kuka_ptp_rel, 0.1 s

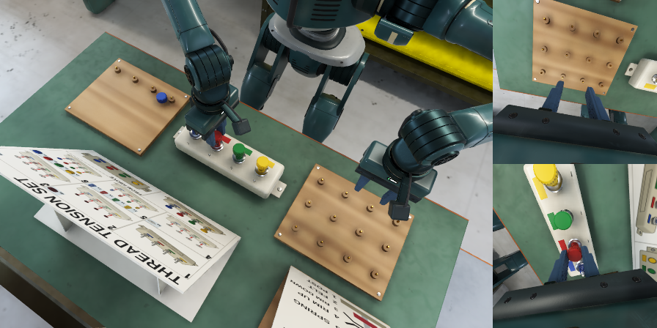R joints 126 4 -132 91 -47 59 154, 451 -11 97, 0 0 -100, 100 -6 0, 25. L joints 115 69 -108 111 -79 92 -138, 406 329 129, -1 0 -100, 1 -100 0, 42. Torso joints 360. Base. Camera 733 225 706, -38 -21 -90, -53 85 3

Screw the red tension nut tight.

R: GRIP(19.8)
